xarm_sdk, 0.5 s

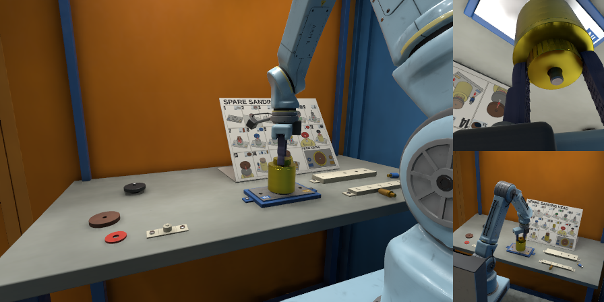R 488 -67 102, 0 1 -100, -79 61 1, 43. Camera -29 265 229, 93 -31 -18, -32 -95 -1
arm.set_servo_cartesian([488.0, -66.7, 102.4, 179.5, 0.2, -127.8])
arm.set_gripper_position(508)

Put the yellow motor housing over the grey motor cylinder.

arm.set_servo_cartesian([465.7, -75.5, 103.2, 179.5, 0.3, -191.8])
arm.set_gripper_position(399)
